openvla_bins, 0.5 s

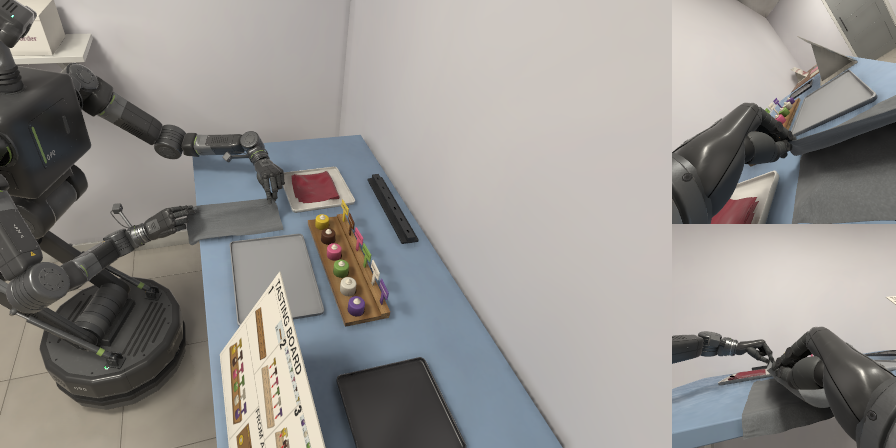R -457 -40 1349, 67 -26 70, 62 -32 -72, 0, tips 16 45 124, 25 48 125, 6 48 126, -10 43 56, -22 42 51. L -211 -81 1423, 23 96 15, -44 -3 90, 0, tips 17 -49 123, 27 -53 126, 5 -39 121, -10 -43 56, -22 -42 51. Base. Camera 1770, 7 -75 -66

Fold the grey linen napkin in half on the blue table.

122 128 152 119 125 117 2 128 128 128 128 128 128 128 128 128 128 128 128 128 128 128 121 128 153 123 130 125 1 128 128 128 128 128 128 128 128 128 128 128 128 128 128 128 128 128 128
